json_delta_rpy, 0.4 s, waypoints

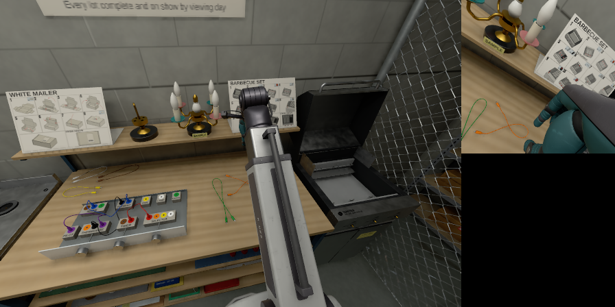R 580 -34 451, -6 1 -100, 96 -26 -6, 8, tips 15 28 122, 15 66 123, 6 36 87, -9 31 79, -18 32 70. Base. Camera 38 151 825, 77 -18 -61, -23 -97 0

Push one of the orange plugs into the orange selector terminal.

{"arm": {"position": {"x": -2.6, "y": 8.0, "z": -49.5}, "rotation": {"roll": -4.2, "pitch": 6.1, "yaw": 30.1}, "thumb": {"thumb_x": 0.1, "thumb_y": -0.1, "thumb_z": 0.0}, "index": {"index_x": -0.6, "index_y": 0.7, "index_z": -0.4}, "middle": {"middle_x": 0.1, "middle_y": 0.4, "middle_z": -0.3}, "ring": {"ring_x": -0.1, "ring_y": -0.1, "ring_z": -0.4}, "little": {"little_x": -0.2, "little_y": 0.6, "little_z": 0.3}}}
